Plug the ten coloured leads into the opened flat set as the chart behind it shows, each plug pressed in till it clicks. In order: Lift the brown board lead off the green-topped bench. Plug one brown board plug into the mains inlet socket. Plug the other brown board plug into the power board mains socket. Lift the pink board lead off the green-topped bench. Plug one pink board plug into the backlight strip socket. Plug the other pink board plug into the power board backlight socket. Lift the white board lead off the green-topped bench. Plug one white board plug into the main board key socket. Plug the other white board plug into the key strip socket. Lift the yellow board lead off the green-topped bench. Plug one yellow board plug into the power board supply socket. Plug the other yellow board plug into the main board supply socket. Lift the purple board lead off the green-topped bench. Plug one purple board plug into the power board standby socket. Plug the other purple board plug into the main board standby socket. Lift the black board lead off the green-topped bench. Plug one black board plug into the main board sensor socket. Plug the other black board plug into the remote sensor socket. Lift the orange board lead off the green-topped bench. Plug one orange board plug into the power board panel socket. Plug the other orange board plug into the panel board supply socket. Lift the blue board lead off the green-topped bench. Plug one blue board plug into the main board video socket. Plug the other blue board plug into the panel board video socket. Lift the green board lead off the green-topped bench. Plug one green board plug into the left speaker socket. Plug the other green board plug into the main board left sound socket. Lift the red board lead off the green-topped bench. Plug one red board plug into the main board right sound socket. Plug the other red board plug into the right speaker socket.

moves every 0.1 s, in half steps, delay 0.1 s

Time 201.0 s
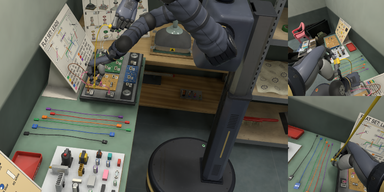C541 R459735546489594469403497524000t514535625i516555626m507544574r490540566l479539559e517702630 L478664542458591504510500600008t518468606i517435607m506455562r490458556l478458551e523599493

Rt502512495i502489495m500500497r500500497
Rt502511496i502490496m500500497r500500497l501500497
Ri502489496m500500497r500500497
R501500501m500500497r500500497l501501498 L500502500500502500500
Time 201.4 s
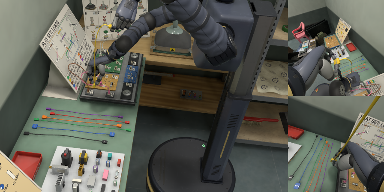C541 R459735546489594469403497524000t515536624i517554625m507544570r490540562l479539556e517702630 L478664542458591504510500600008t518468606i517435607m506455562r490458556l478458551e523599493

R502500517m500500497r500500497l500500498 L494514505501508499500
R505500539 L488530511503516497500
R508500566499498499500m500500497r500500497l500500498 L481550517506528495500
R509500585e522498585 L472568525509538495500
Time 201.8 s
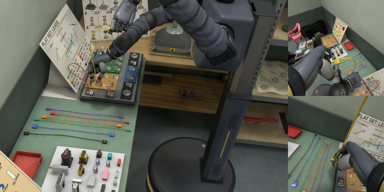C541 R460735553490594469403497524000t515536624i517554625m507544567r490540559l479539554e519703637 L476671544461591511522497598008t518468606i517435607m506455562r490458556l478458551e520602492

R511498603499498499500m500500497r500501498l500501498e530492599 L466582531509544495500
R514498611499496499500e541490606 L463590531510550493500
R514502614497496497500m500501498r499501499l500501499e548488605 L461594532510552493500
R509506612497496497500e551484596 L460594533512552495500
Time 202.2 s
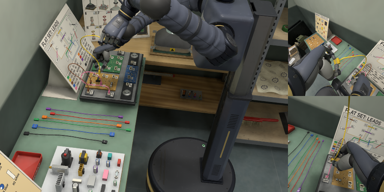C541 R463735577491594467402499522000t515536624i517554625m507544564r490541557l479541552e527701660 L468690552473592530554489583008t518468606i517435607m506455562r490458556l478458551e512614487

R498514606e551484581 L460596533513552494500
R483528598500498497500m500500499r500501499l500501499e545484562 L460596533513552494500
R466546585 L458594535512552495500
R452562572 L457596533512552495500e474570491
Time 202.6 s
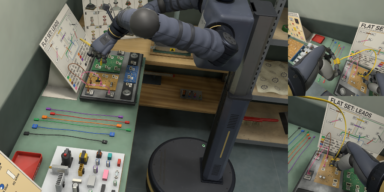C541 R459741598493594466402500520000t515536624i517554625m507545563r490542556l478542551e537698674 L460710560492589545581479555008t518468606i517435607m506455562r490458556l478458551e505629483

R452576557r500502499 L457596533512552495500e476568500
R458584540 L457592533510550493500e477570507
R475574520 L466574528509540495500t501495498r500499500e480574507
R491556505 L475552520509528498500e487564501
